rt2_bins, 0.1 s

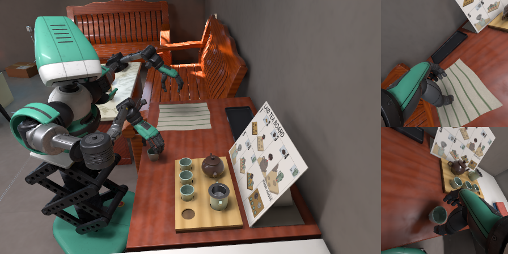R 411 33 70, -2 1 -100, 97 -22 -2, 74, tips 15 2 125, 21 91 126, 4 91 125, -12 92 121, -27 93 108. L 413 360 200, 0 1 -100, -99 -16 0, 55, tips 15 -12 124, 21 -82 125, 4 -82 125, -12 -82 122, -28 -85 110. Base. Camera 833 -862 803, -22 81 -55, 97 23 -4

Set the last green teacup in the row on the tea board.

0 128 128 121 128 128 128 63 128 129 128 128 128 128 128 125 128 128 126 128 128 126 129 128 128 128 128 128 128 110 128 128 128 128 128 128 128 128 128 128 128 128 128 128 128 128 128 128
